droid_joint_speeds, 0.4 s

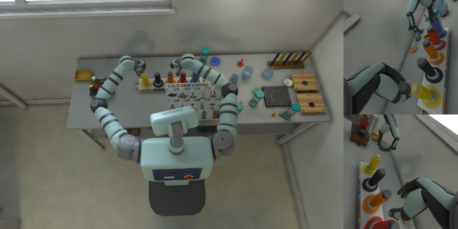R joints 91 38 -64 75 93 -72 40, 639 -21 213, 1 0 -100, 80 61 1, 39, tips 12 14 105, 18 65 106, 3 65 106. L joints 76 56 -50 80 98 -75 27, 647 198 207, 0 0 -100, -84 54 1, 22, tips 13 -22 105, 18 -56 105, 3 -57 105. Torso joints 206. Base. Camera -201 21 1419, 40 -1 -92, -3 -100 -1

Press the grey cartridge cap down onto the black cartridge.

[-0.05, 0.14, 0.02, 0.14, 0.00, -0.02, 0.06, 0.51, 0.000, 0.000, 0.000, 0.000, 0.000, 0.000, 0.000, 0.000, 0.000, -0.04, -0.10, -0.01, -0.09, -0.05, 0.08, -0.10, 0.91, 0.000, 0.000, 0.000, 0.000, 0.000, 0.000, 0.000, 0.000, 0.000, 0.000, 0.000, 0.000, 0.000]
